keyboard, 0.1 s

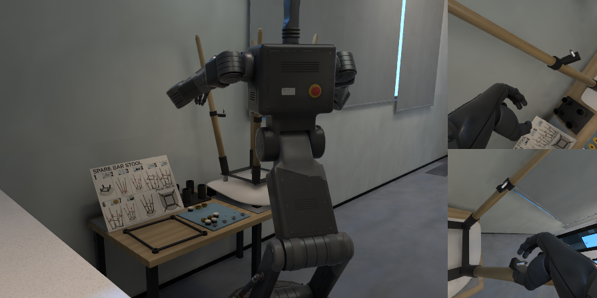R 343 238 2109, 26 97 4, 3 -5 100, 33, tips 15 23 124, 24 70 126, 6 71 126, -10 39 64, -21 39 59. L -119 175 1961, -24 97 -8, 49 5 -87, 32, tips 15 -23 124, 24 -70 125, 6 -70 125, -10 -40 66, -22 -39 59. Base. Camera 1266, 0 21 98, 100 0 0

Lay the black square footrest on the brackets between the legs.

R> a1 r12
